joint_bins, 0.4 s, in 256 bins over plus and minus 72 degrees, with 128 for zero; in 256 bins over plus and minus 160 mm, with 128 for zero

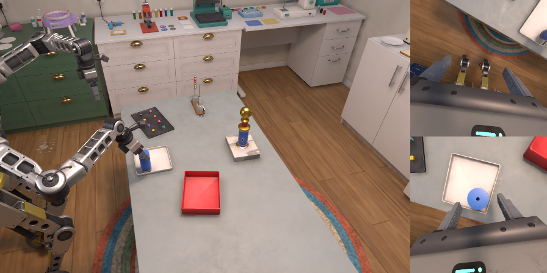R joints 62 52 -58 95 -116 76 -158, 555 -270 912, 42 11 -90, 26 -97 0, 76. L joints 109 17 -90 80 -73 98 -115, 464 41 1073, 0 0 -100, 0 -100 0, 110. Torso joints 388. Base. Camera 346 -1233 1787, 36 68 -64, 88 -47 0

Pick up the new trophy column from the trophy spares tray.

125 124 126 121 125 123 126 176 128 128 128 128 128 128 128 255 128 128 128 128
